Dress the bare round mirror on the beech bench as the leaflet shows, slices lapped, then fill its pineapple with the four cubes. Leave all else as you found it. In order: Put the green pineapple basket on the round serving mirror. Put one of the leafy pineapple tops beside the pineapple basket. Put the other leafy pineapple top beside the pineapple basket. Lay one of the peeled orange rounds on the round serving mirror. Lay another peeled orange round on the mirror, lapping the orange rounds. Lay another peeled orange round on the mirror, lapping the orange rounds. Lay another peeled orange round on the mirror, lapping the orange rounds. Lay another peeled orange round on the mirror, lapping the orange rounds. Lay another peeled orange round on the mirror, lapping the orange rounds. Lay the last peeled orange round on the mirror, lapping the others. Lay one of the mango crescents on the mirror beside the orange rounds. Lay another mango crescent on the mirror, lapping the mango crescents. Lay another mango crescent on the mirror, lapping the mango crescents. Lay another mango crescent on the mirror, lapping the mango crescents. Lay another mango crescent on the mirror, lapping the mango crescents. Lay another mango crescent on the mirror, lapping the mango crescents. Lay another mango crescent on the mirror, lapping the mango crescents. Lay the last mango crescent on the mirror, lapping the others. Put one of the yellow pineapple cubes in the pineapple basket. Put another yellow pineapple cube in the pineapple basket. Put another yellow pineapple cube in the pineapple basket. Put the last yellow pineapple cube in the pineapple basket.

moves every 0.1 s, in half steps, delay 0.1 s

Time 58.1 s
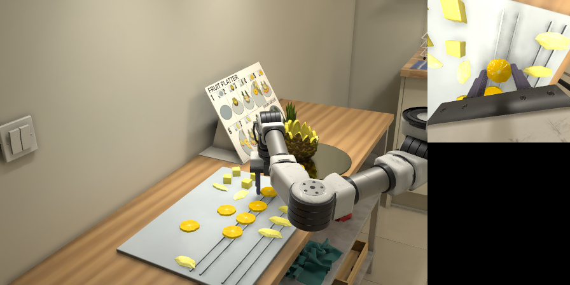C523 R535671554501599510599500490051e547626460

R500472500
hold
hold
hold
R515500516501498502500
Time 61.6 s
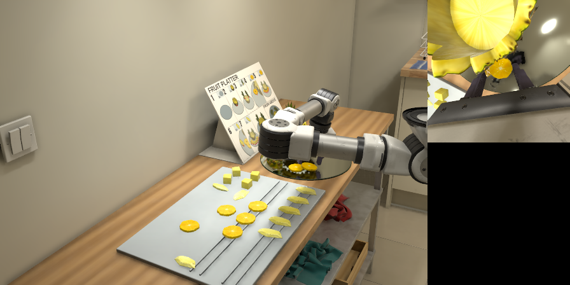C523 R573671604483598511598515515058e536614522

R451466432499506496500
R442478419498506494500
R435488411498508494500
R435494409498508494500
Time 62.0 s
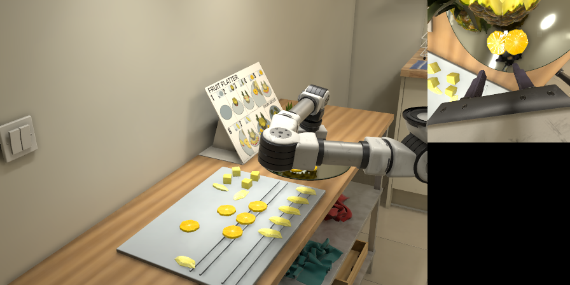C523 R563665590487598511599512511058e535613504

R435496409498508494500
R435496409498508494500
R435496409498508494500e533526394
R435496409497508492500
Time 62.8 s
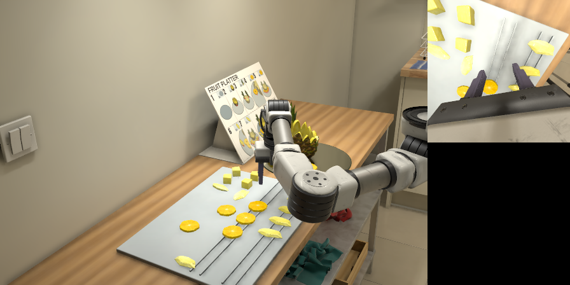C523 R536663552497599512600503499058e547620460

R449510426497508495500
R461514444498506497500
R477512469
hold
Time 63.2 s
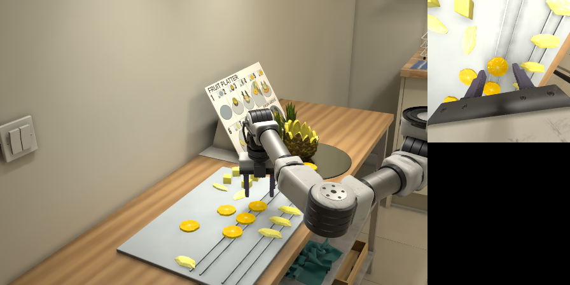C523 R526665539501599510600500494058e554622450

R500500500500500500500
hold
R500500500
hold
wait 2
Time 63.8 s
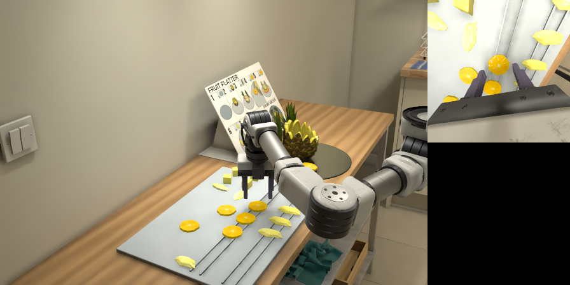C523 R526666538501599510600500494058e554623449

R500520500
R498540501
R499546503
R500538500
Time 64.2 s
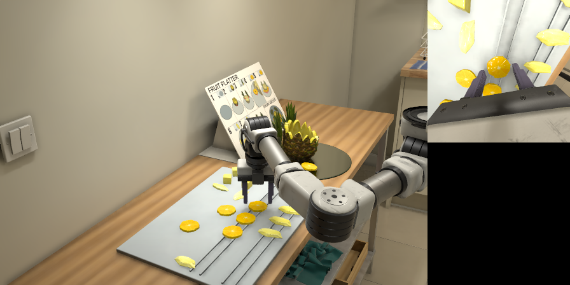C523 R525671539501599510600500494058e554625449

R502522499
hold
hold
R500498500500500500497
Re500506500
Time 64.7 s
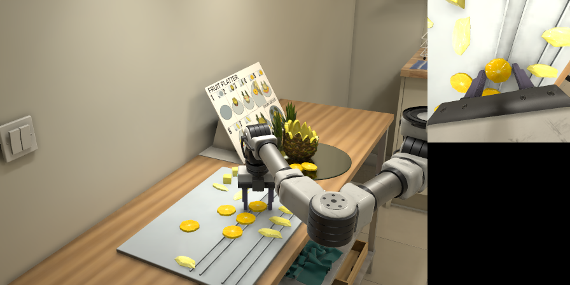C523 R526675538501599510600500494058e555627449

hold
hold
R500500500500500500497
hold
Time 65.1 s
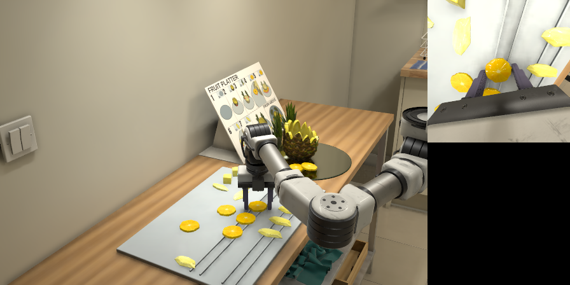C523 R526675538501599510600500494055e555628449

R500500500500500500497
hold
R500498500
R500486500
R498470501
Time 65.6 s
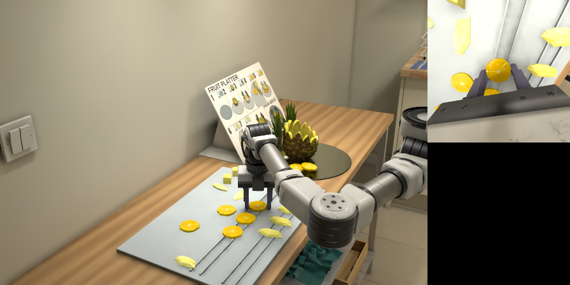C523 R526674538501599510600500494052e555628449

R498458501500500500497
R500458500
R502472499
hold
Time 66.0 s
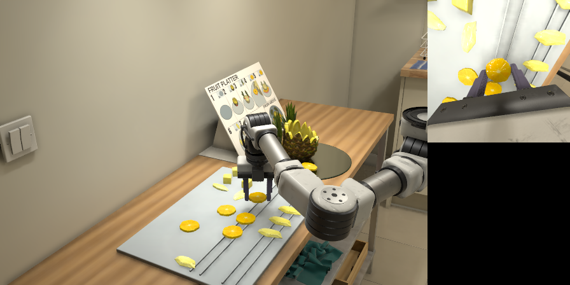C523 R525666539501599510600500494051e554624449

hold
hold
hold
R514500517501494502500
R530500538501490502500
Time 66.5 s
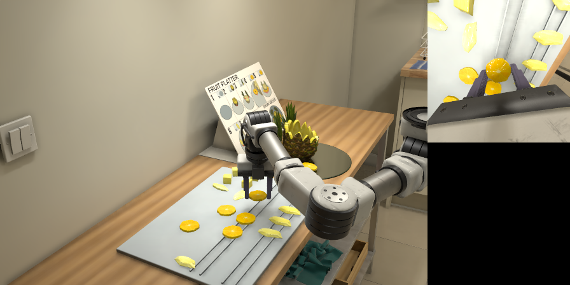C523 R526666538501599510600500494051e554623449

R542500556501486504500
R549502564501484504500
R557502572501482504500
R562500579501480504500e459488565
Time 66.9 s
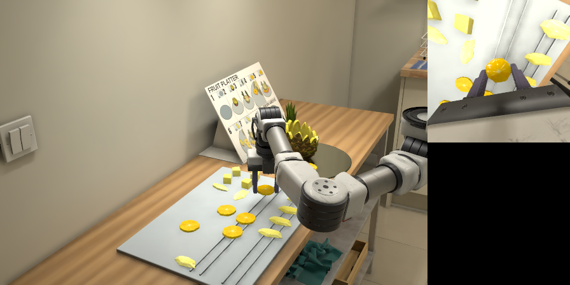C523 R533666548497599511600502503051e550622455

R565500584502478506500e457490576
R565500584502478506500
R567500583502478506500
R569500584501478504500
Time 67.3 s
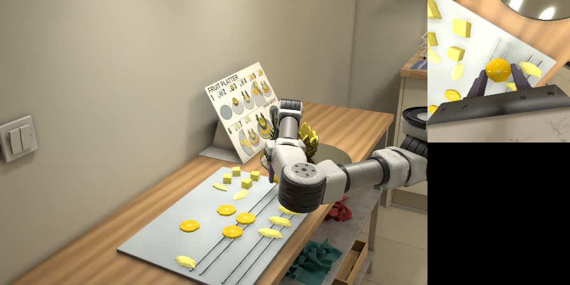C523 R546666565492599510598506518051e542619470

R569502584501478504500
R568502582501478504500
R568502582502478506500
R568502582502478506500
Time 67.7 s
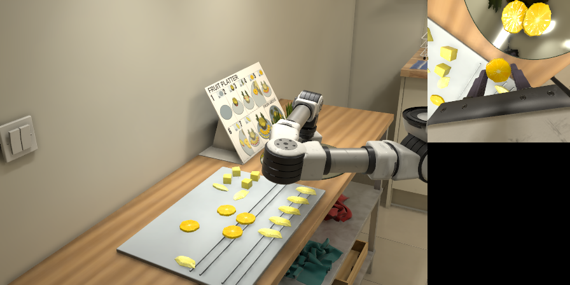C523 R561667582487599508594510533051e535614494

R567504580501478504500e504494629
R565508577501480504500e511496622
R558514567499482503500e518500611
R549518556499484503500
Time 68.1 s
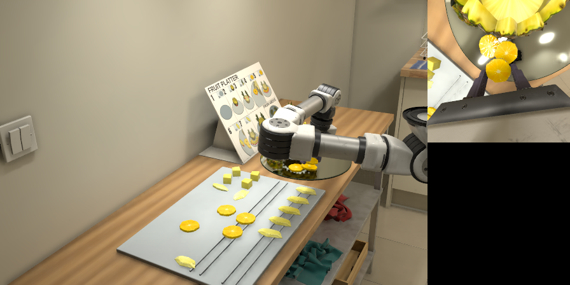C523 R574668598482598505587513547051e536611520

R537524542499488503500
R525530531499492503500
R514528517501496502500
R506524506
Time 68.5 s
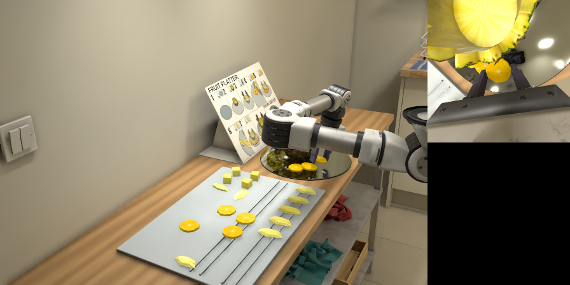C523 R583673607480598502582516555051e540612535

R500514500
R500506500500500500507
R500500500
hold
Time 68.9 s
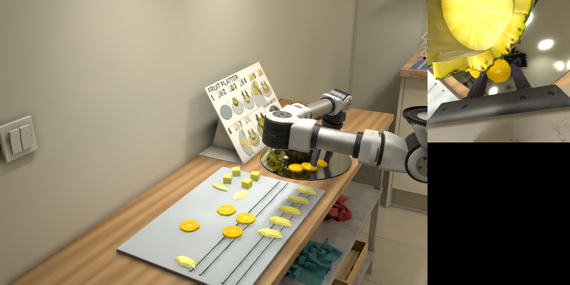C523 R583676608479598503582516556051e540614536

hold
hold
hold
R500484500
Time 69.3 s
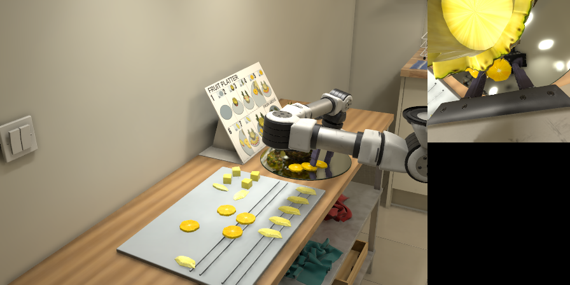C523 R583676608479598503582516556058e540613536

R496466498
R478456481502498499500
R458458461501494497500
R434468440502490496500
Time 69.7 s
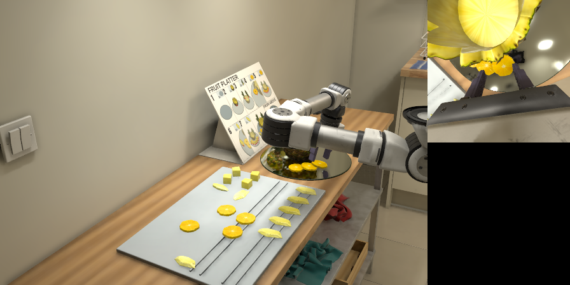C523 R581669606480598503581515557058e539611534

R422480429501488494500
R415488425501486494500
R415494425501486497500e493512387
R416496423501486497500
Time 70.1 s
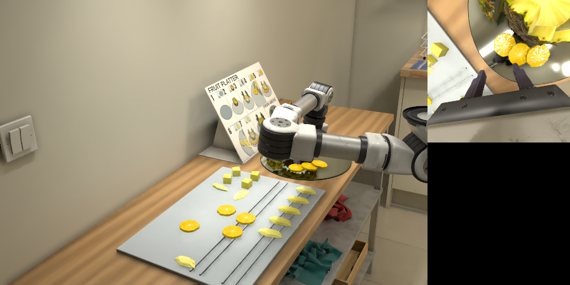C523 R565665592483599503576511564058e535609512

R415498422502486496500
R413498423502486496500
R413498423502486496500
R415498425502486496500
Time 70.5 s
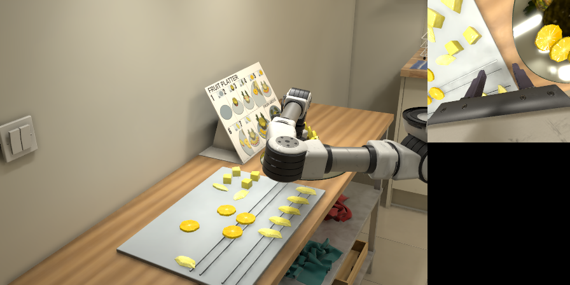C523 R547665576485599503570508571058e536612489

R416498423502486496500e526518416
R415498422502488496500
R413498423502488496500
R415500425502486496500
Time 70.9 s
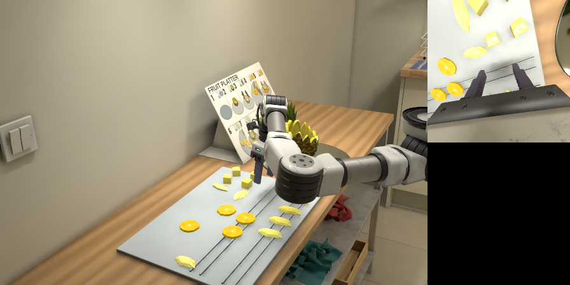C523 R529664560488599504563504577058e541616471

R416500423501486497500
R416502423502486499500
R418504427503488498500
R431512438503490498500
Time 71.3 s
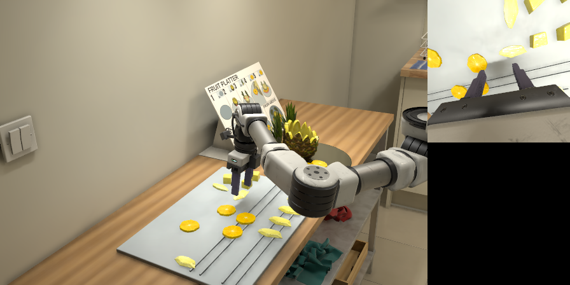C523 R512664545490599505555502583058e547617460

R448516453502492499500
R472512475
R490504492500498500500
R500500500
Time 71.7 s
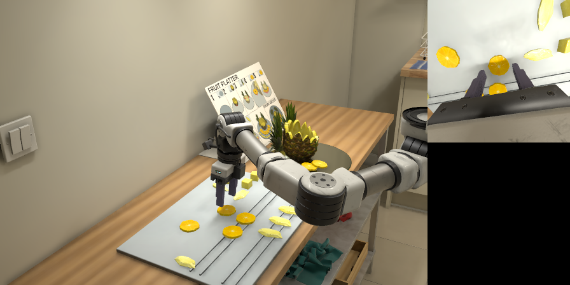C523 R503667537491599506552500586058e550619455

hold
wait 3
R502518499
R503538498
R502546499
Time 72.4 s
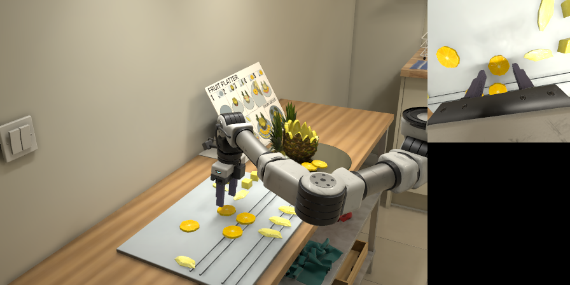C523 R503668537491599506551500586058e550620455

R500538500
R500522500
Re500510500
hold
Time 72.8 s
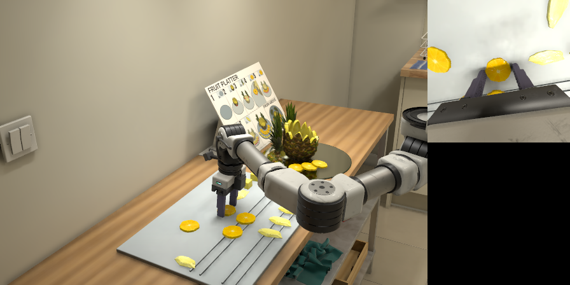C523 R503675537491599506551500586058e550623455

R500500500500500500497
hold
hold
hold
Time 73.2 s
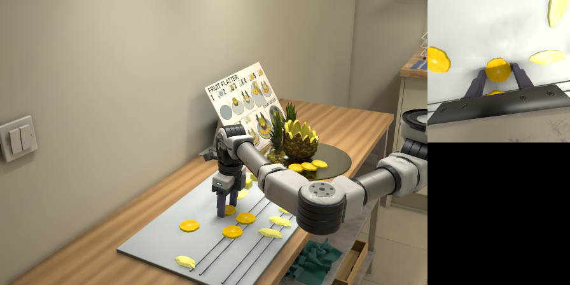C523 R503675537491599506551500586058e550624455

hold
R500500500498500501497
hold
R500500500500500500497
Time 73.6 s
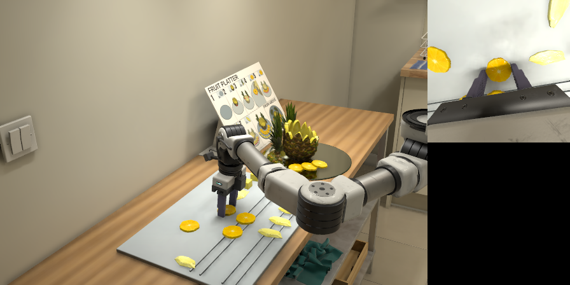C523 R503675537491599505551500586053e550624455

hold
hold
R500498500
R500486500500500500497
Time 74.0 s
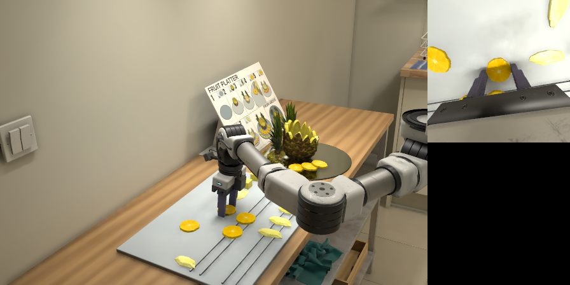C523 R503675537491599505551500586051e550624455

R500470500
R500458500
R500458500
R500472500
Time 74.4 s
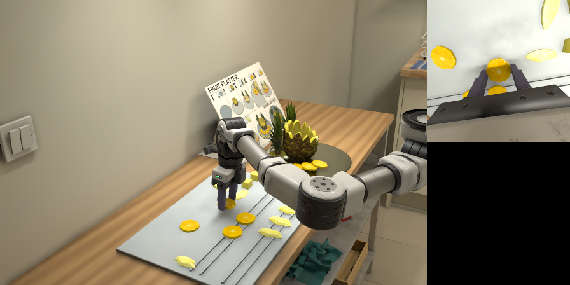C523 R503669537491599506551500586051e550621455

hold
hold
hold
R519500514
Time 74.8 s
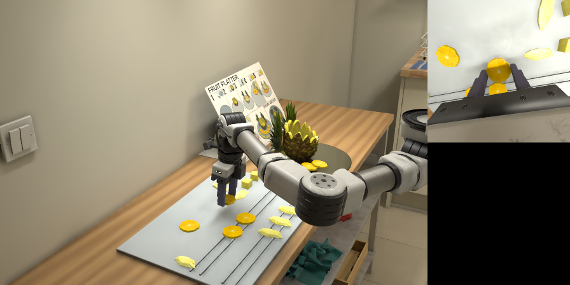C523 R503667537491599505551500586051e550620455

R541500530498500501500
R560500544497500502500
R570500552497500502500
R580500560497500502500
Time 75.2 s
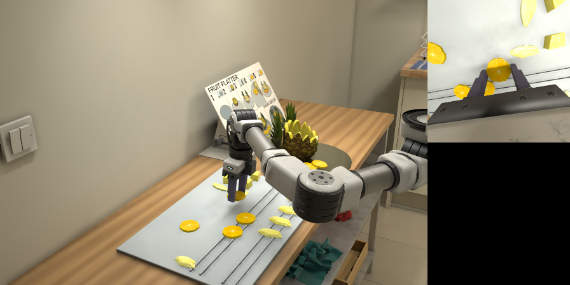C523 R512667543490599504551502586051e549619457

R586500565498500504500
R590500568498500504500
R591500569
R591500569497500502500
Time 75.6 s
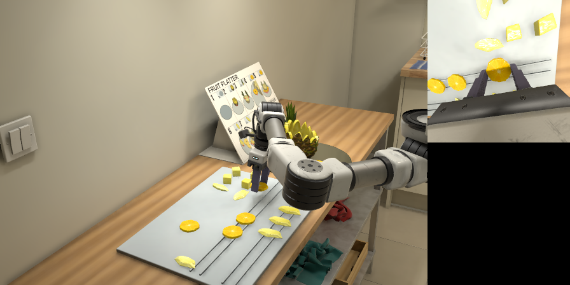C523 R530667556487599502551505586051e545616464

R591500569
R593500568497500502500e468488590
R593500568497500502500
R592502571
